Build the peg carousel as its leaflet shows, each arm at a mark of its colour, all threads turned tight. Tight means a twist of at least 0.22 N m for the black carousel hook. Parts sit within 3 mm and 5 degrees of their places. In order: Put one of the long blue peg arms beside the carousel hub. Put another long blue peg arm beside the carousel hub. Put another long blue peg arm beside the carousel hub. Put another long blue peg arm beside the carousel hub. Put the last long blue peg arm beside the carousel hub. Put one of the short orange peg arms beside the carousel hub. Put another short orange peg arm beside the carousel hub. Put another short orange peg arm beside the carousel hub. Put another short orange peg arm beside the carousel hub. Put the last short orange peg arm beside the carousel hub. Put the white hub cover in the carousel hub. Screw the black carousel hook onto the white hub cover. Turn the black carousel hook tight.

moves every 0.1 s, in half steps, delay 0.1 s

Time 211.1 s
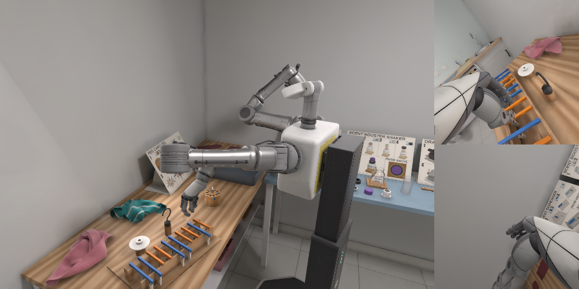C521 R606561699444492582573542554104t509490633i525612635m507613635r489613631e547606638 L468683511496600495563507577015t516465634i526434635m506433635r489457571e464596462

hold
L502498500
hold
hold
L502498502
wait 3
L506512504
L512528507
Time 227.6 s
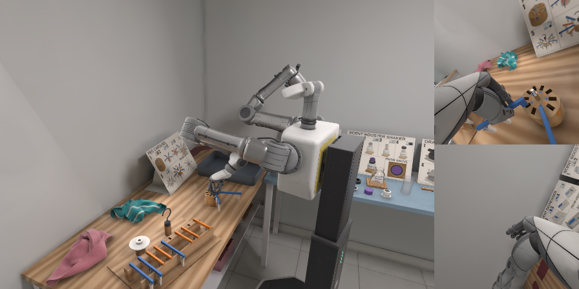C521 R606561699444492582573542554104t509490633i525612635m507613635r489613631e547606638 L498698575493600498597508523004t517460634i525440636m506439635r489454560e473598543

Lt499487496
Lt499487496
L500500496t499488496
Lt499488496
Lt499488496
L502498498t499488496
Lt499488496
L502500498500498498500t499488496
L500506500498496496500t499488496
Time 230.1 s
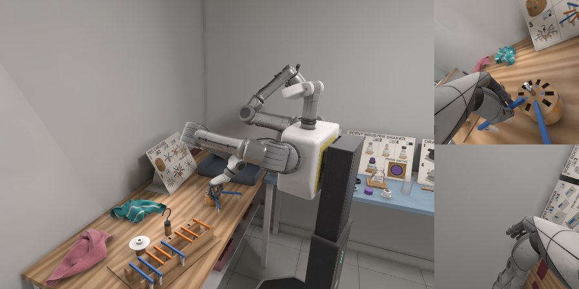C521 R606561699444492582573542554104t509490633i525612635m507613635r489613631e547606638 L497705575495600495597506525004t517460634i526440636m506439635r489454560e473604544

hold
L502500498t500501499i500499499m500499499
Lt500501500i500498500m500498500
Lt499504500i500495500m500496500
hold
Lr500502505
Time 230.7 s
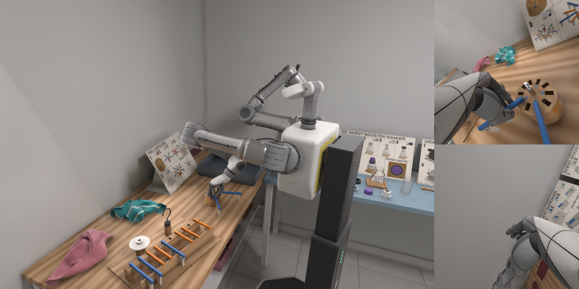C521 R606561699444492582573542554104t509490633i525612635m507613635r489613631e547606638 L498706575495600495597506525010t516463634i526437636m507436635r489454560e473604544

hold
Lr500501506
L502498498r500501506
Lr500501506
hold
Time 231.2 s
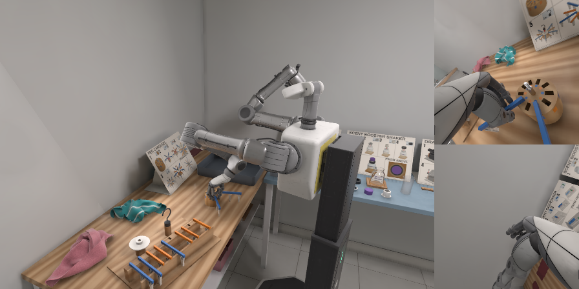C521 R606561699444492582573542554104t509490633i525612635m507613635r489613631e547606638 L498705575495600495597506525016t516465634i526434636m507434635r489456567e473604544

L502488498
L502474498r500500501
L497452492500498500500
L491428481500496500500
L475430450500490500500e481438447
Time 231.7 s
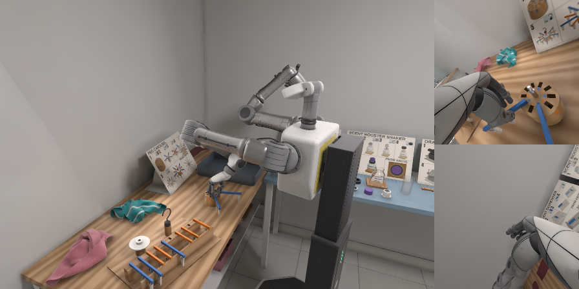C521 R606561699444492582573542554104t509490633i525612635m507613635r489613631e547606638 L497700575495600495596506526016t516465634i526434636m507434635r489457571e473600543

L454458411500484500500
L438482384500478500500
L434496374500476500500
L434500374500476502500
L434500374500476502500
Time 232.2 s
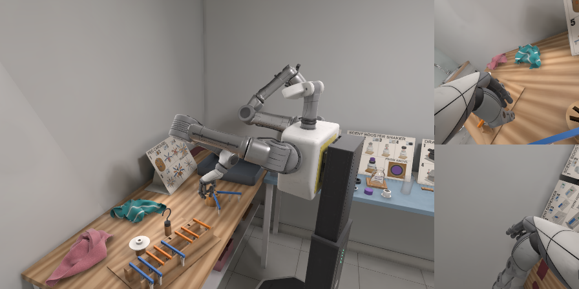C521 R606561699444492582573542554104t509490633i525612635m507613635r489613631e547606638 L485690552496600496591506540016t516465634i526434636m507434635r489456571e464589518

L436500376500476502500
L436500376500474502500e501482362
L436500376498474502500e513482367
L436498376498476500500e525484366
L434498376500476502500e535488367
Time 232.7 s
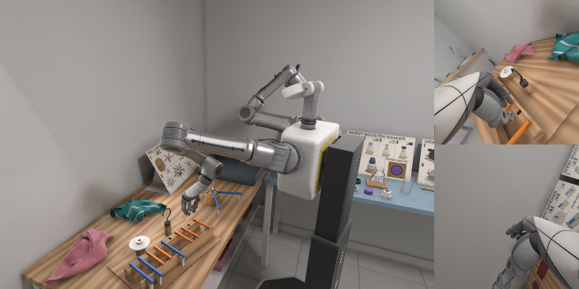C521 R606561699444492582573542554104t509490633i525612635m507613635r489613631e547606638 L466690518496600496580506560016t516465634i526434636m507434635r489456571e462584480

L436498378500476502500
L443506387500478502500e543512389
L450520403498482502500e533522418
L466530432498486502500e514520463
L482534467e496516498
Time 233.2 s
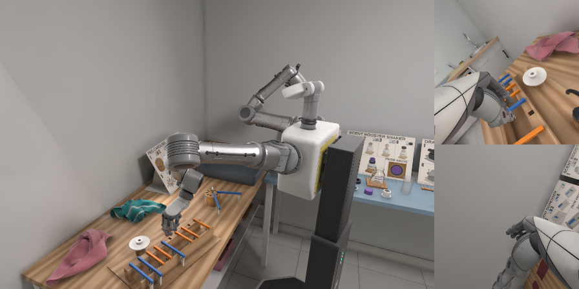C521 R606561698444492582573541554104t509490633i525612635m507613635r489613631e547606638 L450693487497600495566505575016t516465634i526434636m507434635r489456571e473585447

L495526492e489512513
L502512500e491506513
L502500502500500502500
hold
L504496500
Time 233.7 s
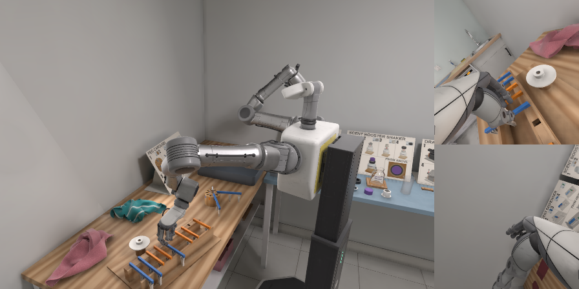C521 R606561699444492582573542554104t509490633i525612635m507613635r489613631e547606638 L447698483496600495563506577016t516465634i526434636m507434635r489456571e473587447

L502504502
L502518504500498502500
L502526504
L502528504
L502520500t500498499i500502499
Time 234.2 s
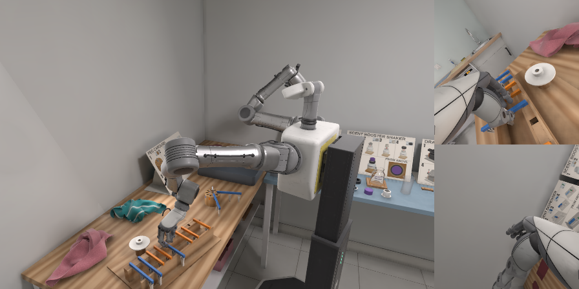C521 R606561698444492582573542554104t509490633i525612635m507613635r489613631e547606637 L447702483495600495563507578016t516465634i526434636m507434635r489456571e471589450

Lt501494498i499504498m500502499r500500499
L502498498t500498500i500503500m500501500r501500500
Lt500498501i500504501m500504501r500500501
Lt500499501m500503501r500500501
Lt501496500i500506500m500505500
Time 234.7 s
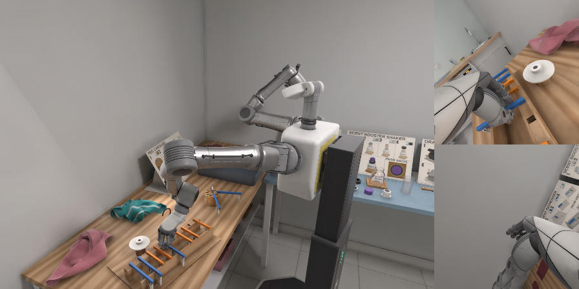C521 R606561698444492582573541554104t509490633i525612635m507613635r489613631e547606638 L447705483495600495563507578010t516462634i526437636m507435635r490457571e470591451

Lt501495500i500507499m500506499
Lt500499500i500502499
Lt500497499i499503499m500501499
Lt501491497i498505498m500502498r500500498
Lt502485495i498507498m500504498r500500497
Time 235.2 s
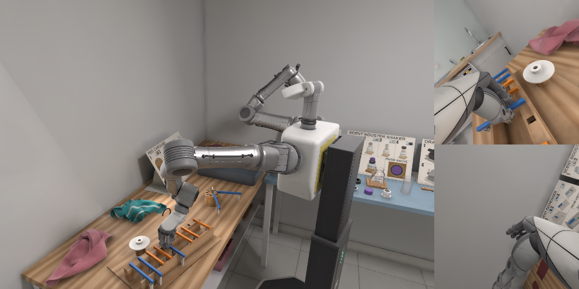C521 R606561698444492582573541554104t509490633i525612635m507613635r489613631e547606638 L447705483495600495563507578006t516462635i526441636m507440636r489456572e470591451

Lt502485495i498508497m500505497r500500497
L504490500t501486495r500500497
L504476500t501487496i499509497m499506498r500500497
L502458500t501487496r500500497
L504442500t501487496m499506498r500500497
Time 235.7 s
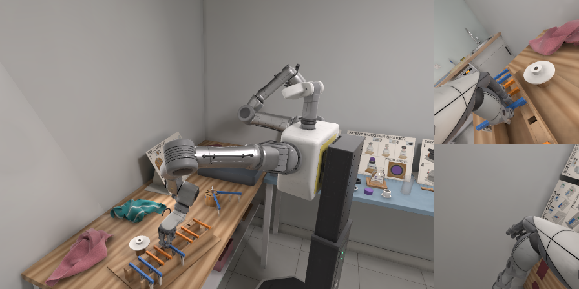C521 R605561698444492582573541554104t509490633i525612635m507613635r489613631e547606638 L447703483495600495563507578004t517460634i526441636m507440635r489456567e471590450

L504420500t501486495i498508497r500499497
L504394502t501486495r500499497
L511380517498492500500t501486495r500499497
L521382541498482500500t501486495e509466507
L531408574500470500500t501486495r500499498e472468564
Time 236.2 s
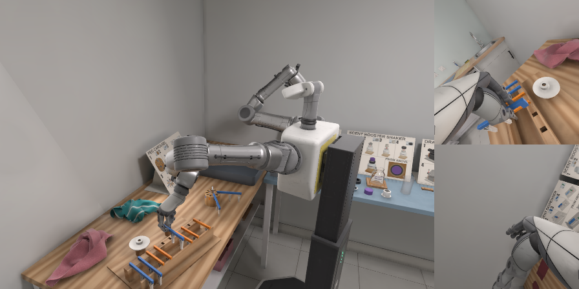C521 R606561698444492582573541554104t509490633i525612635m507613635r489613631e547606638 L448679484495600495561507579004t517460634i526442636m506440636r489455563e480582438

L543446607500456498500t501486495e439476616
L552478625498448498500t501486495r500499499e428490651
L555494631498446498500t501486496r500499499e436504658
L557498631500444498500t501486496e452514649
L558498628502444498500t501486496e467518640
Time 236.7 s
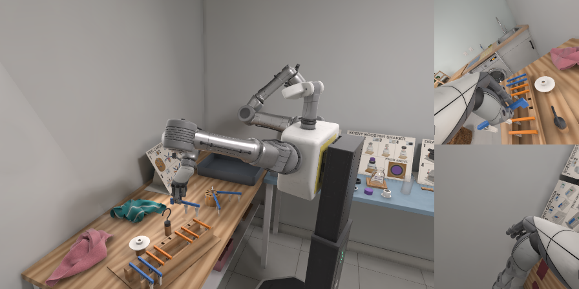C521 R605562699444492582573542554104t509490633i525612635m507613635r489613631e547606637 L458666511497600493525508596004t517461634i526442636m506440636r489454560e468577467

L558500628502444500500t501486495
L558500628502444500500t501486495
L557500631502446498500t501486495
L557502631502446498500t501486495
L556502629502444498500t501486495e506532600
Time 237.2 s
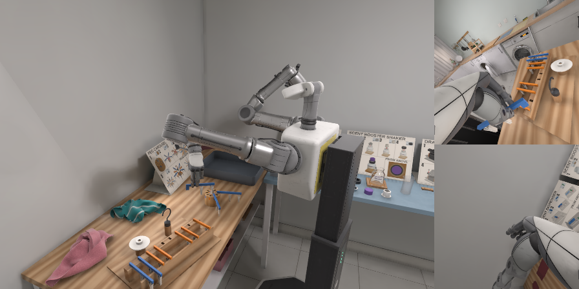C521 R606561699444492582573542554104t509490633i525612635m507613635r489613631e547606638 L473666546501600493474507596004t517460634i526442636m506440636r489454560e462583501

L558500626502444500500t501486495e512530593
L558500626504444500500t501486495e518528593
L558502628504444500500t501486496e519536583
L556502629504444500500t501486496e523536581
L554506627504444500500t501486496
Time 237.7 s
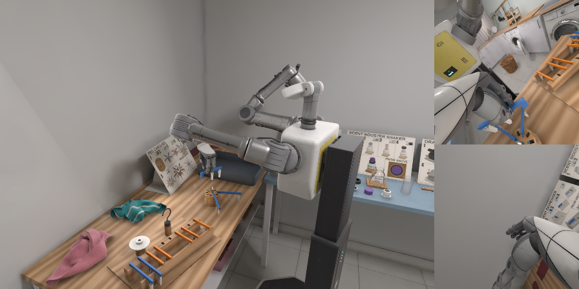C521 R606561699444492582573542554104t509490633i525612635m507613635r489613631e547606638 L488666581504600494430507571004t517461634i526442636m506440636r489454560e466590526

L549526611504452500500t501486495
L540562586502462500500t501486495
L525582552502474500500
L511584521504488500500
L504580504
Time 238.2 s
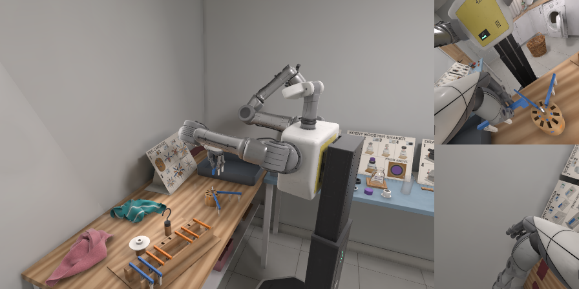C521 R606562699444492582573542554104t509490633i525612635m507613635r489613631e547606638 L499677607506600495408507539004t517460634i526442636m506440636r489454560e473603543

L504576498
L502566498
L502552498
L502532498
hold
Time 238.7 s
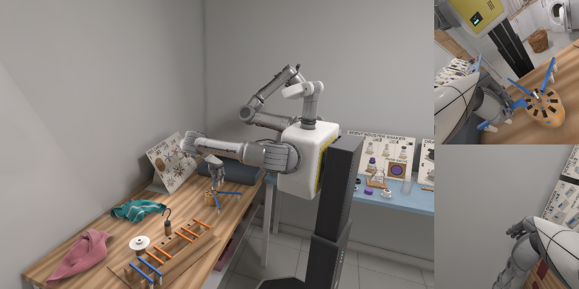C521 R606561699444492582573542554104t509490633i525612635m507613635r489613631e547605638 L500696608507600497408507538004t517460634i526442636m506440636r489454560e474615545

hold
hold
hold
L501500492506492498500
L501504488510488495500
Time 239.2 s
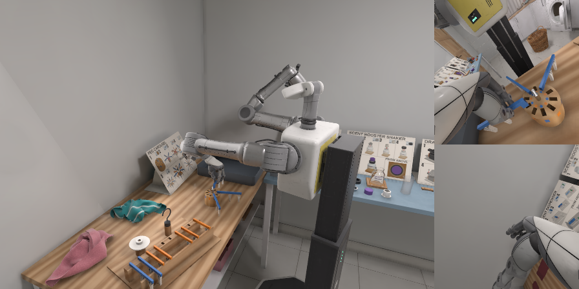C521 R606561699444492582573542554104t509490633i525612635m507613635r489613631e547605638 L500697608506600497408507538004t517460634i526442636m506440636r489454560e474616545

L501506488506492498500
L502506494
L500510498
L502512500
L502514498
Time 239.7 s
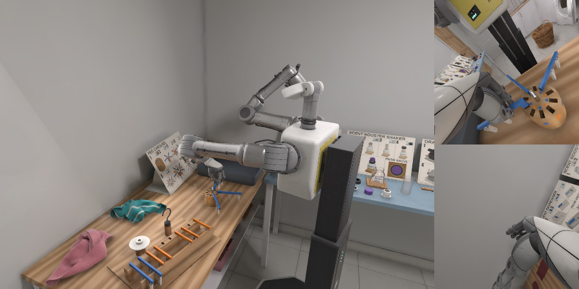C521 R606561699444492582573542554104t509490633i525612635m507613635r489613631e547605638 L500700607508600502406507533004t517460634i526442636m506440636r489454560e472618541

L502514498502500500500
L502508498
L502502498
hold
hold
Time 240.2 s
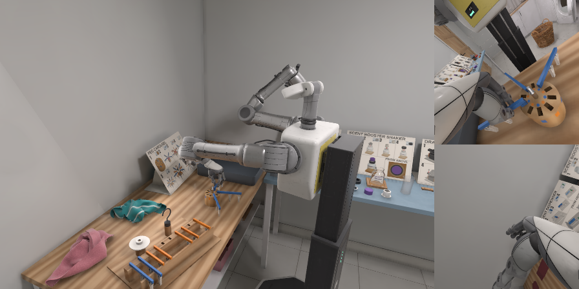C521 R606561699444492582573542554104t509490633i525612635m507613635r489613631e547606638 L500703607508600502406507533004t517460634i526442636m506440636r489454560e472620541

hold
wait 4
L502502498500498498500
L502508498
L502510496500500496500
L502510496t501489497i498505498m500505498
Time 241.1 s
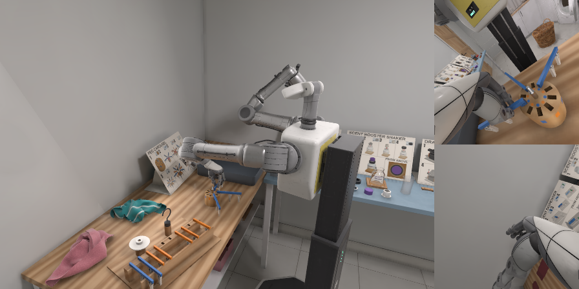C521 R606561699444492582573542554104t509490633i525612635m507613635r489613631e547606638 L500704607509600502406508532004t517461634i526442636m506440636r489454560e472621541

L502506498502500498500t500496499i499502499m500502499
Lt500501500i500499500m500499500
L500498498
Lt500501500i500499500m500499500
Li500499500m500499500
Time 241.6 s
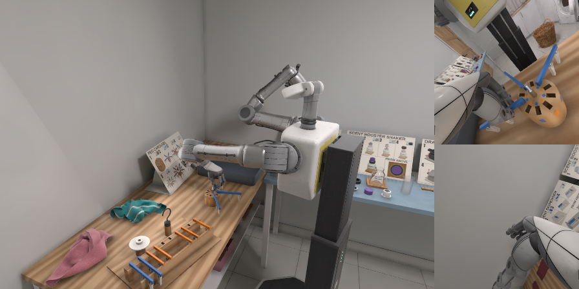C521 R606561699444492582573542554104t509490633i525612635m507613635r489613631e547606638 L500705607511599502406510532007t516462635i526440636m507439636r489454560e472623541

Lt500503500i500497500m500497500
Lt499505500i500493500m500495500r500501503
Lt499504500r500501506
Lt500501500i500496500r500501507
Lt500499500r500501506
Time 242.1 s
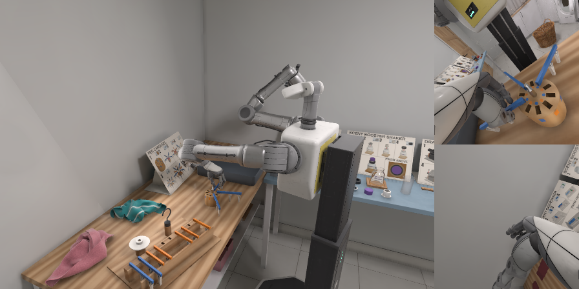C521 R606561699444492582573542554104t509490633i525612635m507613635r489613631e547606638 L500705607511599503406510532017t516467635i526434636m507434636r489455564e472623541

Lm500500499r500501505
Lr500502504
L500498498i499501500
L500496498
L500482498
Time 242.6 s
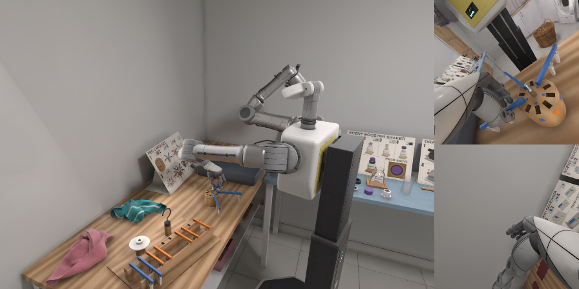C521 R606561699444492582573542554104t509490633i525612635m507613635r489613631e547606638 L500705607511599503406510532016t516466635i526434636m507433635r489457571e472623541

L500464496
L497438486500504500500e491454491
L488424469500512500500
L470442432498526500500
L451470395498538500500
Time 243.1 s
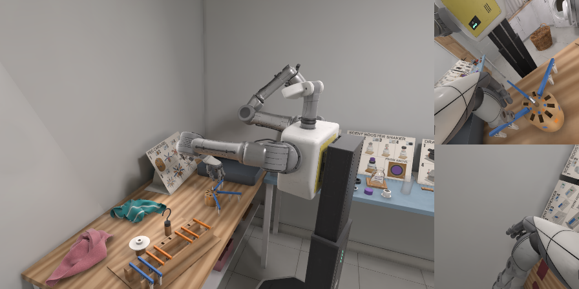C521 R606561699444492582573542554104t509490633i525612635m507613635r489613631e547605638 L498692602511599502408509539016t516466635i525434636m507433635r489457571e470613538

L442488378498544500500
L440496372498546502500
L440500372496548502500
L442498374496548502500
L442498374496548502500e488466441
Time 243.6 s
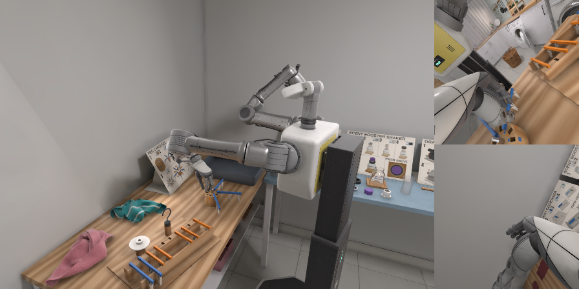C521 R606561699444492582573542554104t509490633i525612635m507613635r489613631e547605638 L482690570509600498431508572016t516466635i525434636m507433635r489457571e462604520

L442500372496548502500
L442500372496548502500
L442498374496548502500
L442498374496548502500
L442498372496548502500
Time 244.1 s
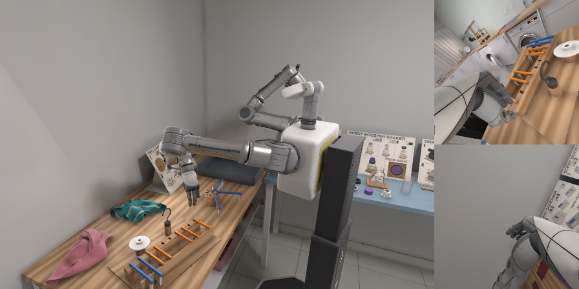C521 R606561699444492582573542554104t509490633i525612635m507613635r489613631e547606638 L465690536505600494469507595016t516466635i525434636m507433635r489457571e460595498

L442498374498546502500e511468415
L444498371498546502500
R504500500 L444498371498548502500
L442498372498548504500
L442498374498548504500
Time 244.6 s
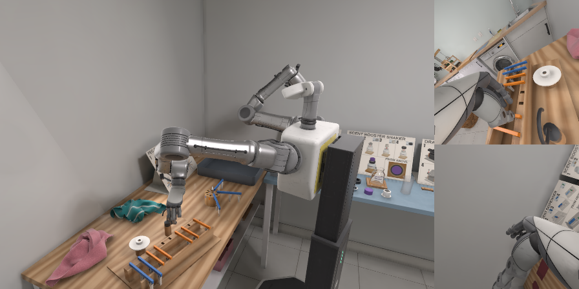C521 R606561699444492582573542554104t509490633i525612635m507613635r489613631e547606638 L449690502502600493513506599016t516466635i525434636m507433635r489457571e463587471

L444498371498548504500
L444498371498546504500
L444500375500546504500
L453512393500540502500
L464524414498532502500e540516441
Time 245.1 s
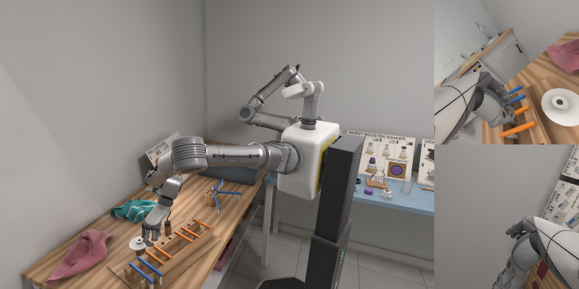C521 R606561698444492582573541554104t509490633i525612635m507613635r489613631e547606638 L433690469497600495553506585016t516466635i525434636m507433635r489457571e478584440

L479532447498520504500e514518475
L492532476e494512502
L500518494500502502500e491508509
hold
L502498498
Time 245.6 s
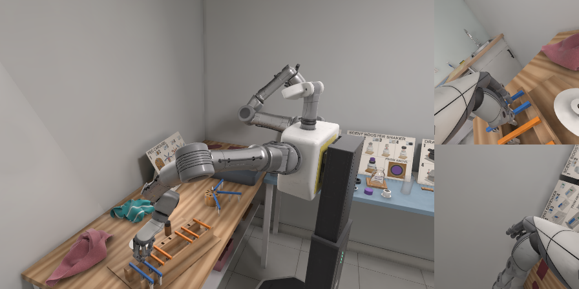C521 R605561699444492582573541554104t509490633i525612635m507613635r489613631e547606638 L429697460496600495563507577016t516466635i525434636m507433635r489457571e483587433

hold
L502500500
L500514502
L498528504
L498532504
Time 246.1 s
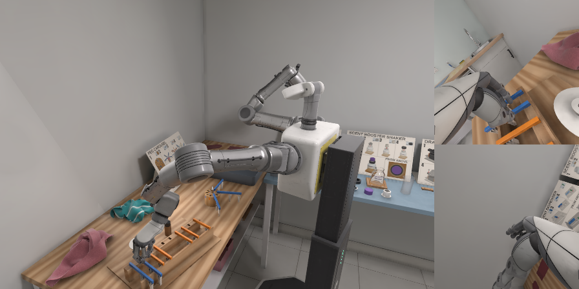C521 R606561698444492582573542554104t509490633i525612635m507613635r489613631e547606638 L428700460496600495563507578016t516466635i525434636m507433635r489457571e482587434

L500528500t500498499i500501499m500501500
L502516498m500502500
L502504498t500497500i500503500m500501500
Lt501496500i501504500m500504500
Lm500504500
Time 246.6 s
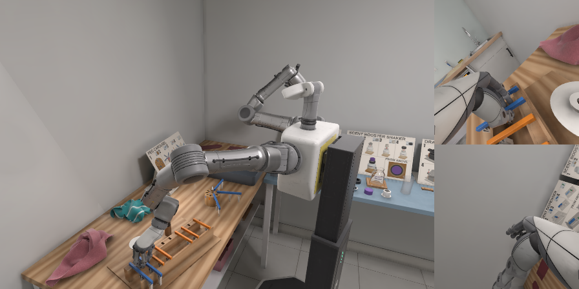C521 R606561698444492582573541554104t509490633i525612635m507613635r489613631e547606638 L428705460496600495563507577012t516463634i525436635m507435635r489457571e478590437

Lt501496500i500505500m500504500
Lt500498500i500505500m500505500
Lt500500499i500501500m501500500
Lt500495498i499501499m500502499
Lt501489496i498503498m500503498r500499497
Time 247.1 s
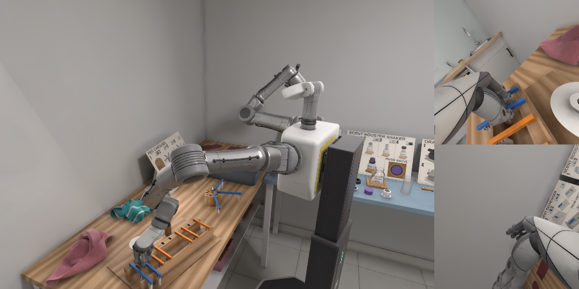C521 R606561698444492582573541554104t509490633i525612635m507613635r489613631e547606638 L427705460496600495563507577006t516462634i526440636m507439636r489457571e478590437

L504494500t501486496i498505498m499505498r500500497
L504482500t501488497i499506498r500500497
L502466500t501489497r500500497
L504450500t501489496m500506497r500500497
L504434500t501489496r500500497
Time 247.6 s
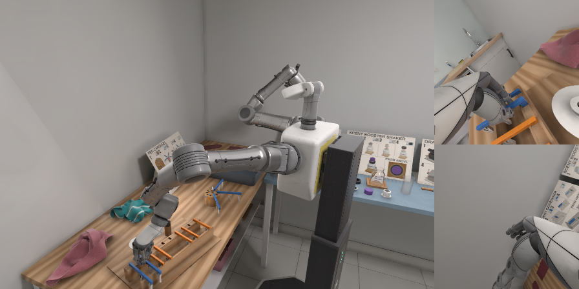C521 R606561698444492582573541554104t509490633i525612635m507613635r489613631e547606638 L428701460496600495563507577004t517459634i526440635m506439635r489457567e480589435

L502408502t500489496r500499497
L504386506498502500500t500489496r500499497
L514380527498512500500t500489497r500499497
L526390554500524500500t500489497
L540426588500538500500t500489497r500499498
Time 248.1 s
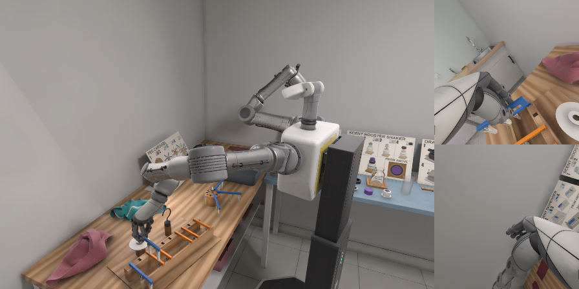C521 R606561698444492582573541554104t509490633i525612635m507613635r489613631e547606638 L429674464495600495567507573004t517459634i526440635m507439635r489455562e493583424

L549462613500550500500t500489496
L552486625500556498500t500489496r500498499
L554496629500556498500t500489496
L556500629500558500500t500489496e453484553
L556500629500558500500t500489496
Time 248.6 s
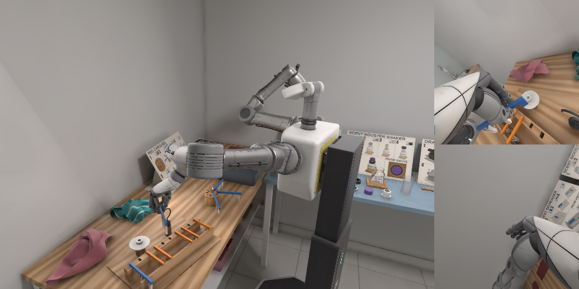C521 R605561699444492582573541554104t509490633i525612635m507613635r489613631e547606637 L442666494493600497593508535004t517459634i526440635m507439635r489453560e491582426

L556498629502558498500t500489497
L558500628502558498500t500489497
L556500629502558498500t500489497m499505498e451486579
L556500629502558498500t500489496e452486589
L556500629502558500500t500489496e456486595
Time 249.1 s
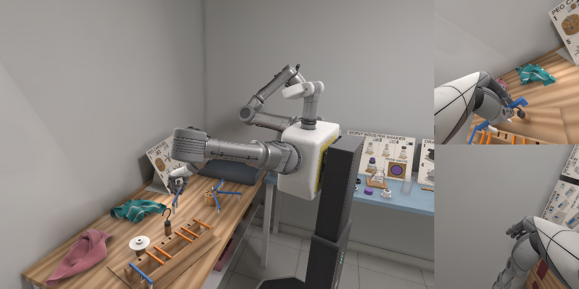C521 R606561698444492582573541554104t509490633i525612635m507613635r489613631e547606637 L456666528493600500598507482004t517459634i526440635m507439635r489453560e478577445

L558500628502558500500t500489496
L558500628502558498500t500489496
L556500629502558498500t500489496
L556506629502558498500t500489496e475498604
L554514623502556498500t500489496e479504606
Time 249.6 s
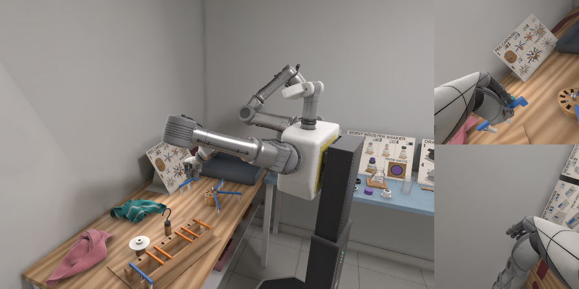C521 R606561699444492582573542554104t509490633i525612635m507613635r489613631e547606637 L470667563494600503575507435004t517459634i526440635m506439635r489453560e468575470

L545544599502544500500t500489497e478526598
L532574568502532500500t500489497
L518584535504518498500t500489497
L509580511t500489496
L504578498t499489496
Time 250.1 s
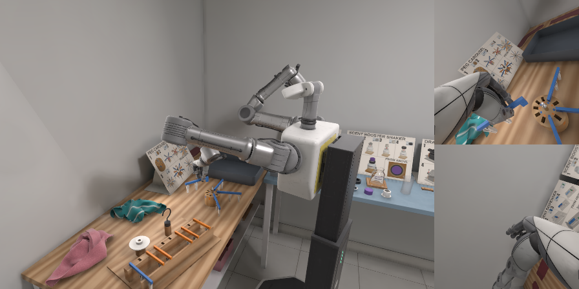C521 R606562699444492582573542554104t509490633i525612635m507613635r489613631e547606638 L479682583496600505553506415004t517459634i526440635m506439635r489453560e462582493

L504574498t499489496
L502558500t499489496
L504542500t499489496
L504522498t499489496
Lt499489497
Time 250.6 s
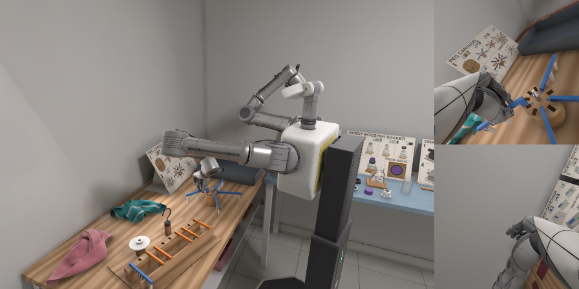C521 R606561699444492582573542554104t509490633i525612635m507613635r489613631e547606638 L479698583497600506553507415004t517459634i526440635m506439635r489453560e459596497

Lt499489497
Lt499489497
L502500500500500502500t499489496
L504504502498500504500t499489496
L506506504496500506500t499489496
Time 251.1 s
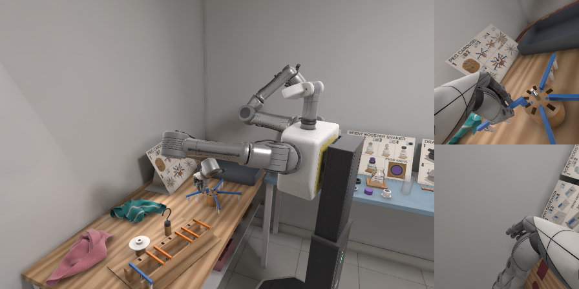C521 R606561699444492582573542554104t509490633i525612635m507613635r489613631e547606638 L479699583496600506553507415004t517459634i526440635m506439635r489453560e459598497

L504510502496500506500t499489496
L502514500t499489496
L502514498t499489496
L502512498t498489497
L502506498t498490497
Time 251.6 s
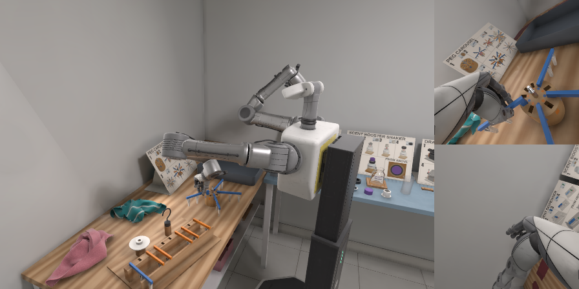C521 R606561699444492582573542554104t509490633i525612635m507613635r489613631e547606638 L479702583493600504552507415004t517459634i526440635m506439635r489453560e459600500

Lt498490496
Lt498489496
Lt498489496
Lt498489497
L502504498502500502500t498489497
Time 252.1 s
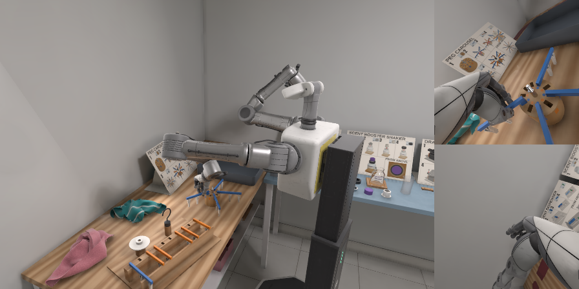C521 R606561699444492582573542554104t509490633i525612635m507613635r489613631e547606638 L479703583493600504552507415004t517460634i526440635m506439635r489453560e459601500

L504508498t498489497e501506510
L504510498502500504500t498489496e501512510
L502510500t498492497i499504498m500504498
L502506498t499497499i500501499m500501499
Lt500501500i500499500m500499500
